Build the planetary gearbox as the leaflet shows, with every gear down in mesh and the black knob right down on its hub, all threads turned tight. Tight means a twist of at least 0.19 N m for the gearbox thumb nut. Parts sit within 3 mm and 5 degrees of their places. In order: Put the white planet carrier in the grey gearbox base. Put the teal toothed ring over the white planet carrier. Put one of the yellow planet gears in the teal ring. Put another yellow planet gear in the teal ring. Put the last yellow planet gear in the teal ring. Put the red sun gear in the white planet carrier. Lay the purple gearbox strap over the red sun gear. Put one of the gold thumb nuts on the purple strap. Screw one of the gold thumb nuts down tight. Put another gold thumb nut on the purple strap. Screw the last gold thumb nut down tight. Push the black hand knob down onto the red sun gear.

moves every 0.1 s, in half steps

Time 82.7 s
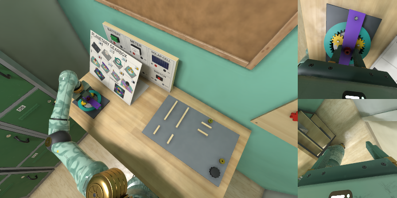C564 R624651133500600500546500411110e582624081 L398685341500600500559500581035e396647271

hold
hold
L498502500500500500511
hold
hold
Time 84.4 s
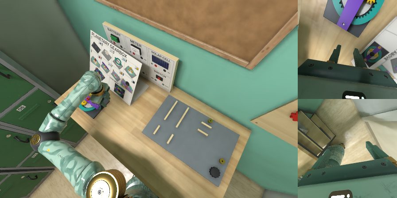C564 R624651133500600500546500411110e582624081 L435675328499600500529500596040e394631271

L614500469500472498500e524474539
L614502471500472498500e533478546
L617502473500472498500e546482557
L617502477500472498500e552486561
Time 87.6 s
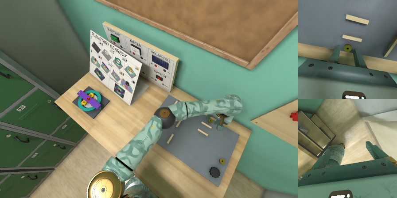C564 R624651133500600500546500411110e582624081 L582688303500600500419500559040e510634291

L498520500
L500518500
L498510500
hold
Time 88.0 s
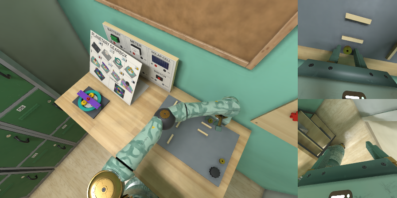C564 R624652133500600500546500411110e582624081 L582692303500600500419500559040e510636291

hold
L500500500500500500467
hold
hold
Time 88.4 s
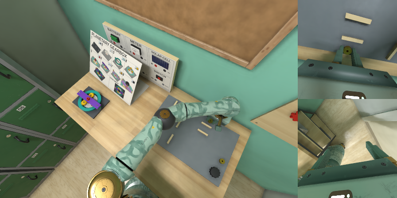C564 R624651133500600500546500411110e582624081 L582692303500600500419500559024e510636291

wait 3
L500490500
L500476500
L500456498
L494442500500498500500
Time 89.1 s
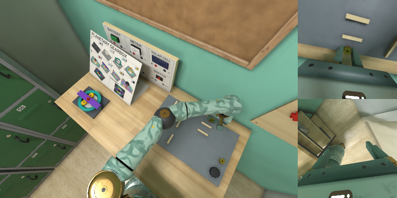C564 R624652133500600500546500411110e582624081 L582687303500600500419500559024e510634291

L470436506500488500500
L441440512500476500500
L417462517500466500500
L407484518498462500500
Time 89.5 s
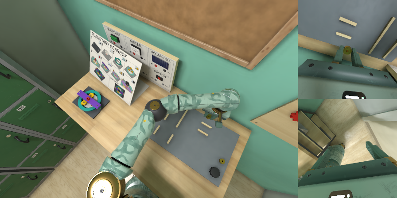C564 R624651133500600500546500411110e582624081 L572676305501600501411500546024e499628299

L403498518498460502500
L403500518498460502500
L403500518498460502500
L401500518498460502500
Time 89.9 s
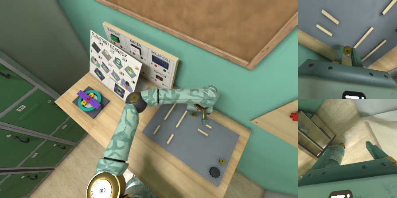C564 R624651133500600500546500411110e582624081 L552676309501600501402500519024e479627307

L401500520498460502500
L401498520498460500500
L403498518500460500500
L401500518500460502500
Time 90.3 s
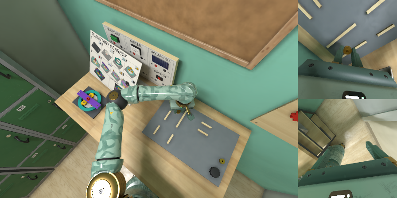C564 R624651133500600500546500411110e582624081 L531676313501600500401501490024e458626309

L401500518498460502500
L401500520498460502500
L403500518500460500500
L403500518500460500500
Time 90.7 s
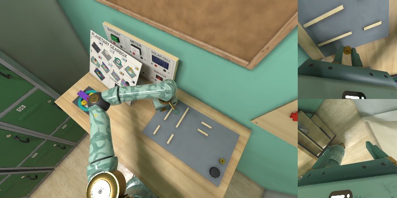C564 R624651133500600500546500411110e582624081 L511676317501600500407501462024e439627306

L401498518500460502500
L401498518500460502500
L403500520500462502500
L401500520498460500500
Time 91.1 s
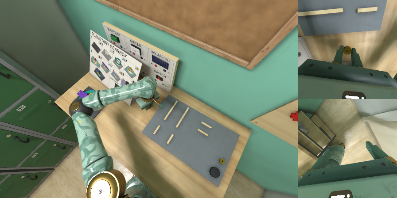C564 R624651133500600500546500411110e582624081 L491676321500600500422500437024e422628299

L403500518500460500500e429510454
L403498518500460502500e437512454
L403498518500462502500e441508451
L403500518500462502500e449504453
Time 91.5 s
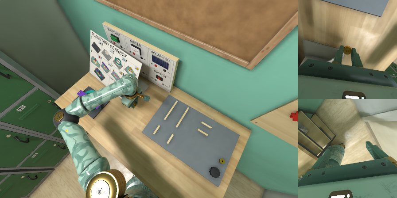C564 R624651133500600500546500411110e582624081 L471676325500600500443500418024e408630289

L405500518500460500500e453494453
L407498520500460500500e461482458
L409498522500462502500e466472460
L411498521500462502500e472472464
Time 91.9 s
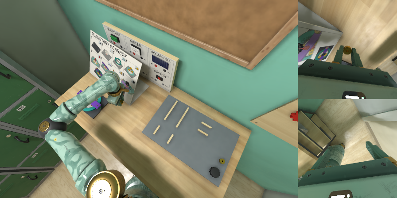C564 R624651133500600500546500411110e582623081 L451676329500600500469500405024e399627279

L415498523502460500500e478470467
L417498525502460500500e482474471
L417498525500462502500e487484479
L419498525500462502500
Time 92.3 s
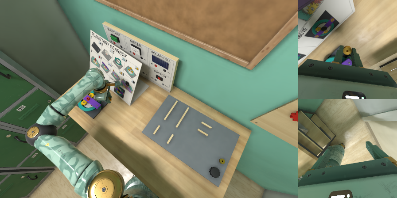C564 R624651133500600500546500411110e582624081 L434676334500600500498500400024e395622273

L419500525502462500500e493480486
L421500527502462500500
L424498529502460502500
L426498529500460502500
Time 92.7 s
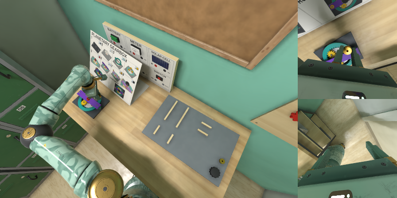C564 R624651133500600500546500411110e582624081 L419676340501600500522500403024e395619272

L428498528500462500500
L428498528502462500500
L424500529502460502500e511506519
L420502529500462502500e518510525
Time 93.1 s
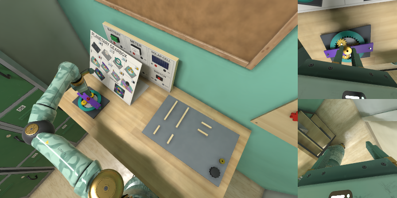C564 R624651133500600500546500411110e582624081 L401676347500600500553500415024e397618274

L414506529500472502500e522518535
L412508527502482502500
L429510520502490502500
L455508511
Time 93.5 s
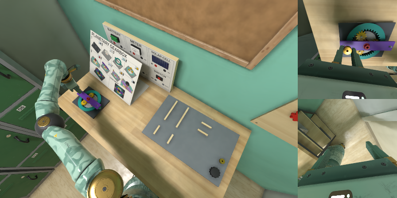C564 R624651133500600500546500411110e582623081 L385677352501600500565500424024e402622282

L480504505
L494500502500502500500
hold
hold
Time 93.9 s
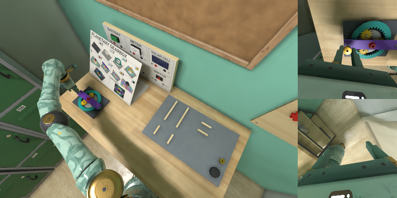C564 R624651133500600500546500411110e582623081 L381678353500600500565500424024e404623284

hold
hold
L502508500
L502514502
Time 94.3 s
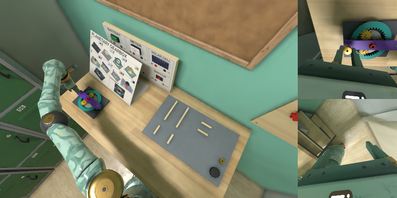C564 R624651133500600500546500411110e582623081 L382679353500600500565500424024e404623284

L502516502
L500516500
L500514500
L500512500
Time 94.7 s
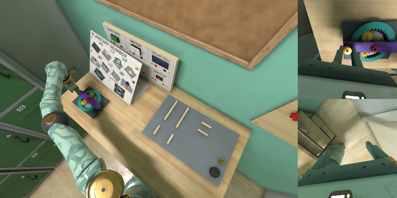C564 R624651133500600500546500411110e582623081 L382683353500600500565500424024e404625285

L500508500
hold
hold
L498502500500546500500
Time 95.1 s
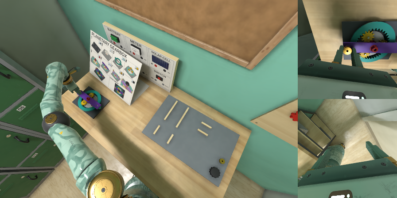C564 R624651133500600500546500411110e582623081 L382683353500600500565500424024e404625285

L500502500500592500500
L500502500500610500500
L500504500500612500500
L500504500498614500500
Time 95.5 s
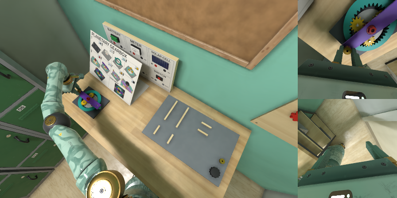C564 R624651133500600500546500411110e582623081 L382683353500600501488501401024e404627284

L500504498498614500500
L500504498498614498500
L500504498498614498500
L500504498498614500500
